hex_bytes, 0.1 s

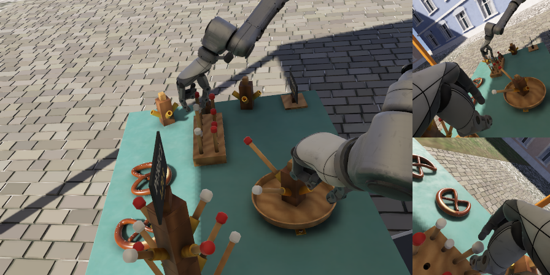R -114 621 1139, 0 100 0, -97 0 -26, 17, tips 15 27 134, 16 74 136, 6 46 80, -11 43 71. L 128 450 514, 0 96 29, 50 25 -83, 12, tips 15 -31 134, 16 -71 136, 7 -47 80, -11 -44 71. Base. Camera 772, -7 54 84, 99 13 0

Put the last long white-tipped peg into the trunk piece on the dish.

800800800800800800E5780680D8068007EF801800800800800800800800800800800800800E26800800800800800800800800800800800800800800800
